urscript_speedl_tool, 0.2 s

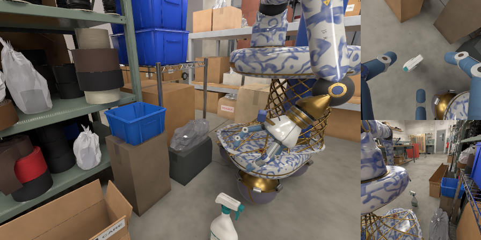R 192 293 418, -60 79 12, 30 9 95, 85, tips 0 -51 147, 43 25 147, -44 25 146. Camera 733, -1 38 93, 100 3 0

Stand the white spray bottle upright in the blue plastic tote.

speedl(in_tool([-0.168, 0.033, 0.132, -0.46, -0.01, 0.32]), a=5)
rq_move(102)
set_thumb([0.000, 0.000, 0.000])
set_index([0.000, 0.000, 0.000])
set_middle([0.000, 0.000, 0.000])
